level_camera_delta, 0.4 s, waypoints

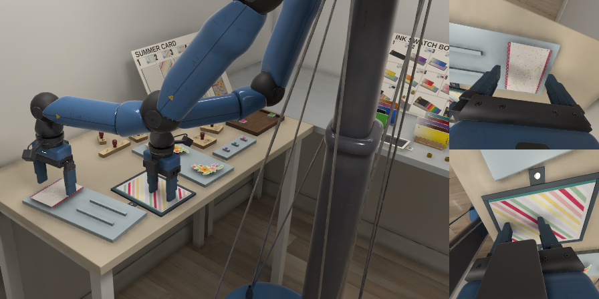R -133 790 1197, 1 100 0, -80 1 60, 56. L -413 759 1168, 1 100 0, -87 0 49, 94. Base. Camera 810, 2 48 88, 100 -5 0

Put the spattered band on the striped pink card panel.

R500506501500500500500 L497503501499500501500 B500500500
